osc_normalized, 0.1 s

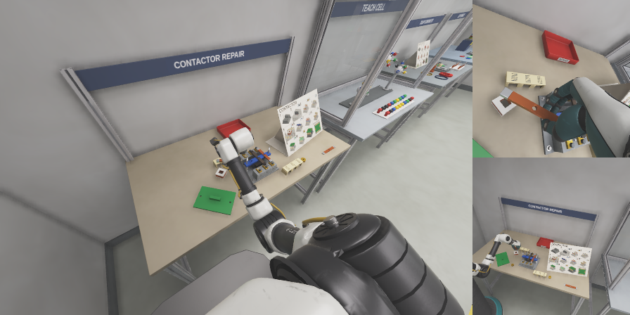R 512 -317 155, -1 6 -100, 86 -52 -4, 11, tips 15 33 124, 24 59 125, 7 59 125, -10 43 56, -22 42 51. Base. Head -32 46. Camera 61 -46 709, 59 -36 -72, -52 -85 0

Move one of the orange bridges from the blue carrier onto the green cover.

[0.011, 0.044, -0.001, 0.009, -0.005, 0.111, 1.00, 0.000, 0.000, 0.000, 0.000, 0.000, 0.000, 0.000, 0.000, 0.000, 0.000, 0.000, 0.000, 0.000, 0.000, 0.000, 0.000, 0.000, 0.000, 0.000, 0.000]
